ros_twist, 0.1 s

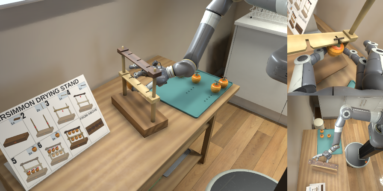R 681 337 952, 63 69 -36, 77 -59 23, 47, tips 0 -36 176, 30 95 176, 0 34 178, -30 98 175. Camera -125 995 1622, 61 -54 -58, -66 -75 1

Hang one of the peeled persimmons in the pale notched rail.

twist: {linear: {x: 0.004, y: 0.041, z: -0.012}, angular: {x: 0.00, y: 0.00, z: 0.00}}
gripper: {position: 0.033}
thumb: {thumb_x: 0.000, thumb_y: 0.000, thumb_z: 0.000}
index: {index_x: 0.000, index_y: 0.000, index_z: 0.000}
middle: {middle_x: 0.000, middle_y: 0.000, middle_z: 0.000}
ring: {ring_x: 0.000, ring_y: 0.000, ring_z: 0.000}
